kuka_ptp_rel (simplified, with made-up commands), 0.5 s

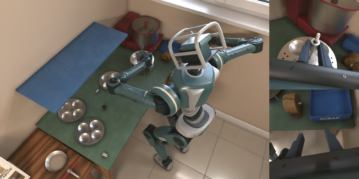R joints 71 123 -97 125 -56 28 -53, 311 -441 98, 64 32 -70, 45 -89 0, 51. L joints 81 20 -94 111 16 -56 -102, 510 -97 169, 73 -55 -40, -60 -80 1, 19. Torso joints 328. Base. Camera -276 743 1242, 43 -41 -80, -70 -72 0

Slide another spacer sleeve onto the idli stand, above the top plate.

L: PTP_REL {A1 -5.86, A2 -0.63, A3 -2.67, A4 -3.35, A5 -7.62, A6 2.55, A7 2.33}
L: GRIP(34.1)
